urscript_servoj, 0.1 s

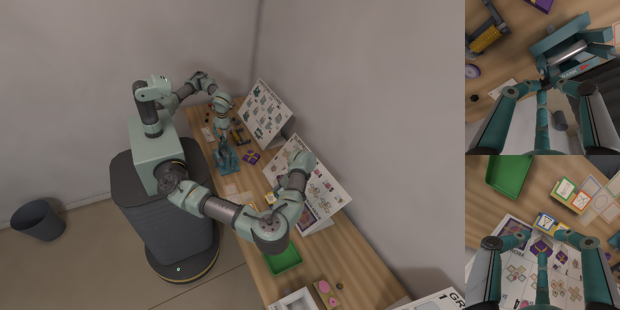R joints 119 58 -112 105 -110 108 100, 463 -339 221, 0 0 -100, 0 100 0, 44, tips 0 -30 146, 26 15 147, -26 15 147. L joints 90 41 -80 132 -126 120 -41, 366 161 163, 0 1 -100, -1 -100 -1, 15, tips 0 24 147, 9 -7 147, -9 -7 147. Torso joints 387. Base. Camera 40 -667 1008, 29 60 -75, 92 -39 4
servoj([2.0728, 1.0056, -1.9540, 1.8285, -1.9134, 1.8839, 1.7384]) # right
rq_move(176) # right
set_thumb([0.000, -0.030, 0.146]) # right
set_index([0.026, 0.015, 0.147]) # right
set_middle([-0.026, 0.015, 0.147]) # right
servoj([1.5632, 0.7236, -1.4028, 2.3024, -2.1932, 2.1029, -0.7186]) # left
rq_move(228) # left
set_thumb([0.000, 0.024, 0.147]) # left
set_index([0.009, -0.007, 0.147]) # left
set_middle([-0.009, -0.007, 0.147]) # left
set_torso([0.387])
set_base([0.000, 0.000, 0.0000])

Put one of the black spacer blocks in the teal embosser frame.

servoj([1.5480, 0.7427, -1.3939, 2.3296, -2.2160, 2.0818, -0.6986]) # left
rq_move(254) # left
set_thumb([0.000, 0.006, 0.139]) # left
set_index([0.009, 0.005, 0.144]) # left
set_middle([-0.008, 0.005, 0.143]) # left
set_base([0.000, 0.000, -0.0001])
